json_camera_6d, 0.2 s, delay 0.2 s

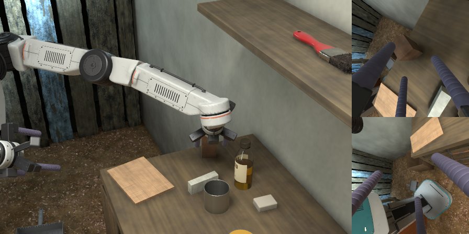R -366 110 1258, 39 14 91, 84 35 -41, 116. L 114 65 1552, 2 33 94, 88 45 -17, 87. Camera 964, -3 -86 -51
{"right": {"position": [-0.366, 0.110, 1.258], "rotation": [0.377, -0.926, -0.019, 0.840, 0.351, -0.414], "gripper": 0.116}, "left": {"position": [0.114, 0.065, 1.552], "rotation": [0.478, -0.833, 0.278, 0.878, 0.447, -0.172], "gripper": 0.087}}

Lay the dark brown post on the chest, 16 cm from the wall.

{"right": {"position": [-0.366, 0.110, 1.258], "rotation": [0.378, -0.926, -0.020, 0.840, 0.352, -0.413], "gripper": 0.116}, "left": {"position": [0.113, 0.081, 1.582], "rotation": [0.478, -0.833, 0.279, 0.878, 0.447, -0.172], "gripper": 0.087}}
